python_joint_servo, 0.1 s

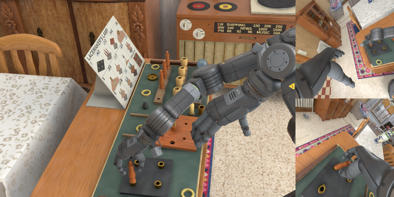R joints 70 -1 -69 59 31 -75 56, 619 51 104, 1 -1 -100, 100 0 1, 33, tips 15 22 124, 24 71 125, 6 70 126, -10 40 66, -22 39 58. L joints 115 59 -67 117 90 -104 57, 380 246 432, 0 0 -100, -100 0 0, 96, tips 15 12 123, 21 -106 124, 4 -106 125, -13 -107 122, -28 -104 102. Torso joints 368. Base. Camera 545 818 994, 0 -79 -61, -100 4 -6
right.servo_j([1.225, -0.018, -1.203, 1.026, 0.534, -1.313, 0.984])
right.gripper.move(0.033)
right.move_thumb(0.015, 0.022, 0.124)
right.move_index(0.024, 0.071, 0.125)
right.move_middle(0.006, 0.070, 0.126)
right.move_ring(-0.010, 0.040, 0.066)
right.move_little(-0.022, 0.039, 0.058)
left.servo_j([2.001, 1.027, -1.163, 2.045, 1.567, -1.817, 0.994])
left.gripper.move(0.096)
left.move_thumb(0.015, 0.012, 0.123)
left.move_index(0.021, -0.106, 0.124)
left.move_middle(0.004, -0.106, 0.125)
left.move_ring(-0.013, -0.107, 0.122)
left.move_little(-0.028, -0.104, 0.102)
torso.move(0.368)
base.move(0.000, 0.000, 0.000)

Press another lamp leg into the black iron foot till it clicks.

right.servo_j([1.261, 0.000, -1.175, 1.071, 0.559, -1.372, 0.968])
right.move_little(-0.022, 0.039, 0.059)
